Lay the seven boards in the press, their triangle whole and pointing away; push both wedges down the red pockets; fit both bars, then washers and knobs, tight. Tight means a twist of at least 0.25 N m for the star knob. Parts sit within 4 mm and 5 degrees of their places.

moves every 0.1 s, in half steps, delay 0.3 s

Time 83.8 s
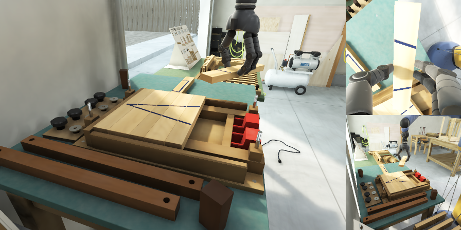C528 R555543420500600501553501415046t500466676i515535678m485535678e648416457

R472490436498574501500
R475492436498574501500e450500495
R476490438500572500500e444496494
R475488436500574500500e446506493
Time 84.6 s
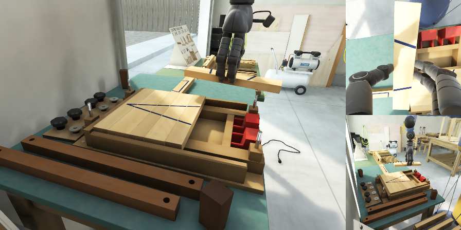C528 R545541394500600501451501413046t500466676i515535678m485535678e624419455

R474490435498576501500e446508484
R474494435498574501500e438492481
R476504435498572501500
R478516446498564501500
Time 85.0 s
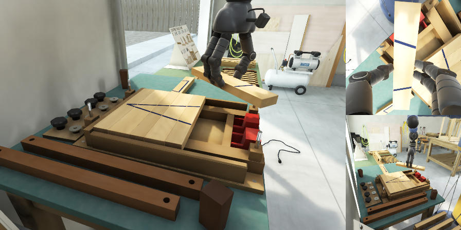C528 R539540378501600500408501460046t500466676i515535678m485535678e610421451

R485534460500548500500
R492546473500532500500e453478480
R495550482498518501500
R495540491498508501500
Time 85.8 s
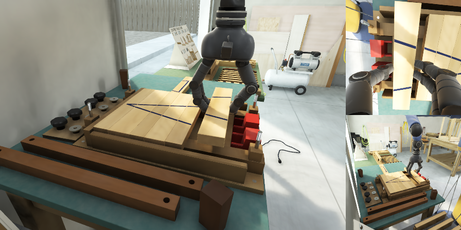C528 R532553361501600499405501531046t500466676i515535678m485535678e588424443

R500496496500500500500
hold
hold
hold
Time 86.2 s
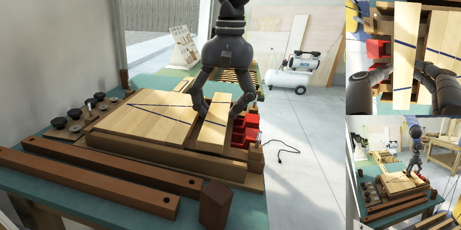C528 R532556361500600500405500531046t500466676i515535678m485535678e588426443

R502500499
R502506499499502503500
R504510498
R504514498
R501514497
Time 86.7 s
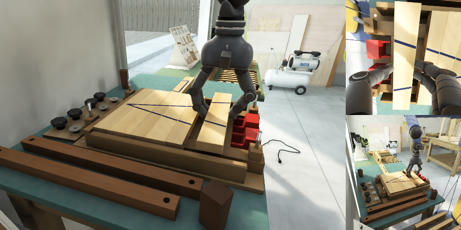C528 R532556361500600499405500531046t500466676i515535678m485535678e588426443

R501510497
Re503498501
hold
hold
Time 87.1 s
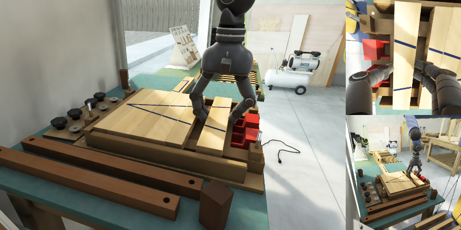C528 R532560361499600499405500532046t500466676i515535678m485535678e589429443

hold
R498498496t500516496i500487497m500486497
Rt500506499i500495499m500495499
Rt500499500i500501500m500501500
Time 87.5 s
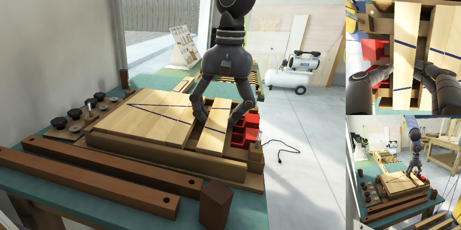C528 R532561361499600499405500532046t500466676i515535678m485535678e589429443

R501498497t500498500i500502500m500502500
Rt500498500i500503500m500503500
Ri500502500m500502500
hold
Ri500499500
R501494497501500502500i500499500
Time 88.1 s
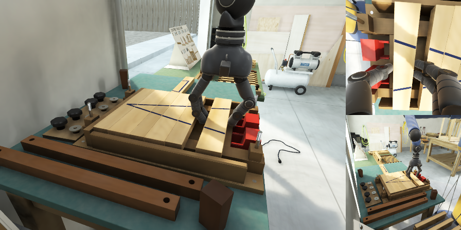C528 R532561361499600499405500532051t500463676i515537678m485537678e589429443

R503484496508500514500
R500476496513500527500
R482480501509500520500
R466492509504500507500
R458498511501500502500t500501499e495496498
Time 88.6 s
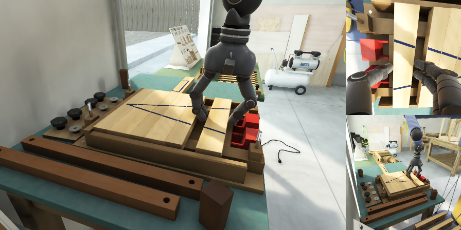C528 R532559361492600502406491532053t500462676i515537678m485538678e590428443

R465500510e497496499
R478498505
Rt500502500
Rt500505500
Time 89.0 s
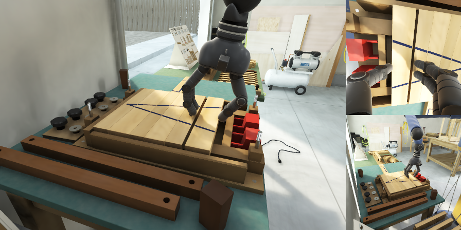C528 R525557364485599505406485531054t500461676i515537678m485538678e590428443

Rt500506500
R499500498t500507499
Rt500508499
R501500497t500503500
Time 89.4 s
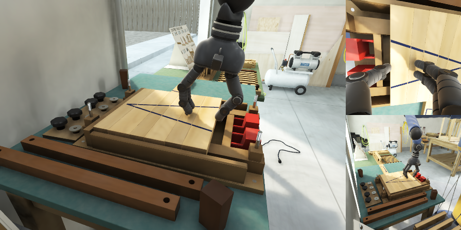C528 R523557364486599505406485531056t500459676i515537678m485538678e589427443

R506498494t500504500i500498500m500497500
R511496494t500505499i500496499m500496499
R511490494499500498500
R504484495499500494500t500500501i500502500m500501500
R499476503497500490500t500498501i500503501
R497472511495500487500
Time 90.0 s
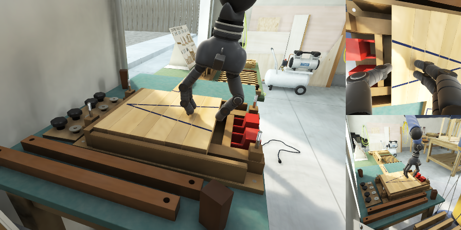C528 R524557364485599505406485531052t500462676i515535678m485536678e590427443

R495474528494500485500
R493478549497500486500e520476512
R491488571497500490500e534480516
R487496589499500494500e542488518
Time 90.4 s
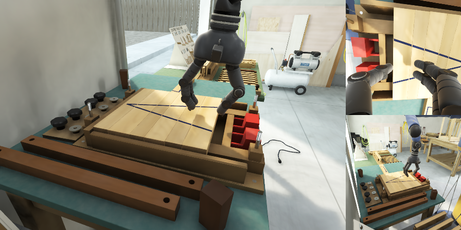C528 R525553365491600503406490532052t500462677i515536678m485536678e590424443

R487504602e548498522
R486510610e549500519
R485512615500502500500e546498518
R484510613
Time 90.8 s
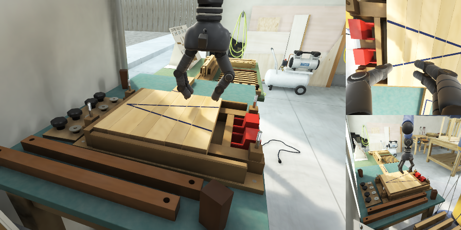C528 R522550381500600500405500532053t500461677i515537678m485537678e596419446

R485510615
R485510615
R487510614e516502505
R487510611e506500503
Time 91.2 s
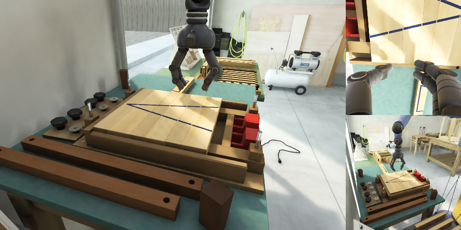C528 R518553406501600499405501532053t500461677i515537678m485537678e606419450

R485510603e499508503
R487512593503502501500e493512499
R491516575e487514498
R491516555
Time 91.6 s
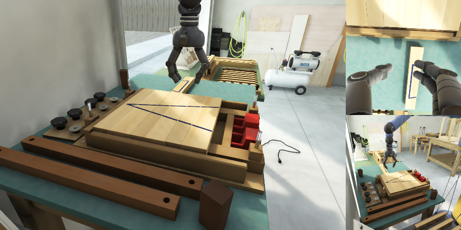C528 R515556433501600499405501532053t500461677i515537678m485537678e610419451

R495516532
R500516516
R501510506
R500506500
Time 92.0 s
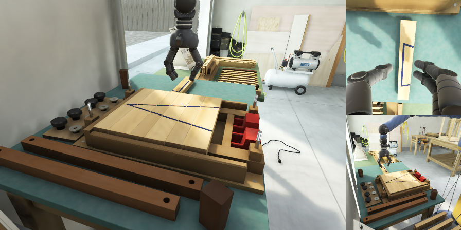C528 R512560451501600499406501533053t500461677i515537678m485537678e608421451

hold
hold
hold
hold
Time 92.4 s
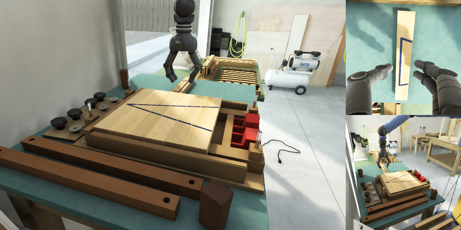C528 R512564453501600499406501533053t500461677i515537678m485537678e607423450

hold
R501504497
R501512497
R501518497
R501522497
R501520497501498502500
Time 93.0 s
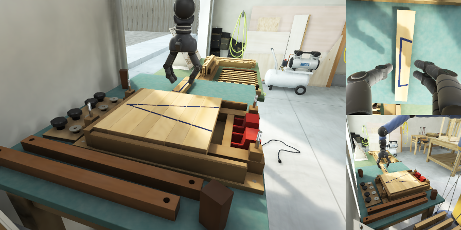C528 R512565453501600500406501533053t500461677i515537678m485537678e607424450

R501514497
hold
R501500497
hold
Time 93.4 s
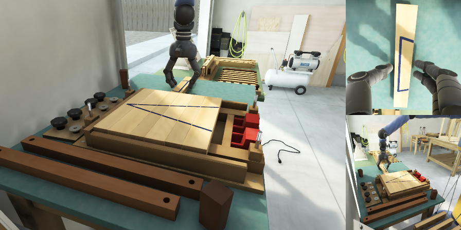C528 R512570453500600500405500532053t500461677i515537678m485537678e606427450

hold
R501496497t500504500i500496500m500496500
Rt500512500i500488500m500489500
Rt500512500i500488500m500489500
Rt500502500i500499500m500499500
Rt500508497i500495498m500496499
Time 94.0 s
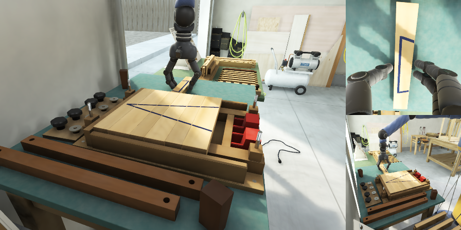C528 R512571453500600500405500532053t500462677i515537678m485537678e607428450

Rt500517493i500488495m500489496
Rt500522492i500484495m500485495
Rt500520493m500485495
Rt500522493i500482495m500482495
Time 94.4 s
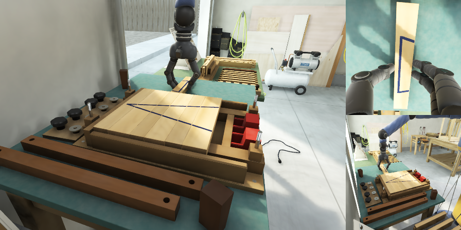C528 R512571453500600500405500532041t500468677i515531678m485531678e607428450

R501496497
R501494497
R501482497
R501466497e498484501
R502448495e504474503
R502434487e509472504
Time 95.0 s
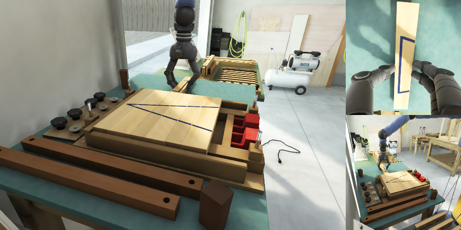C528 R512571453500600500405500532038t500470676i515530678m485530678e607428450

R508430473e515468506
R513436457e516470505
R519450438
R523464421
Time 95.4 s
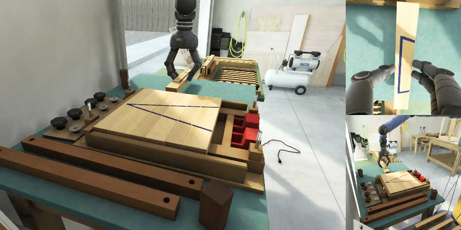C528 R512559452500600500405500533038t500470676i515530678m485530678e609422451

R528482401
R533494389e503500501
R534498386e497502499
R533496384e492506498
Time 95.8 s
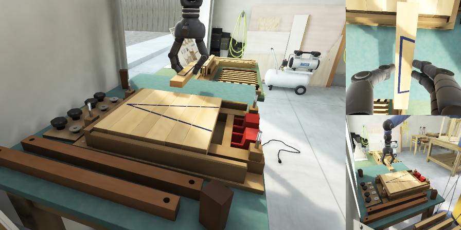C528 R517550437499600500405499533038t500470676i515530678m485530678e615416452

R537498383e489514497
R534496386e481510494
R534498386e479512495
R532496383497498499500e467514493
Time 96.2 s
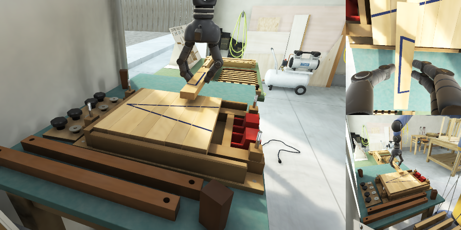C528 R524550415500600501405500533038t500470676i515530678m485530678e615416452

R535500383e462514489
R534498386e457512487
R532500394
R528502405
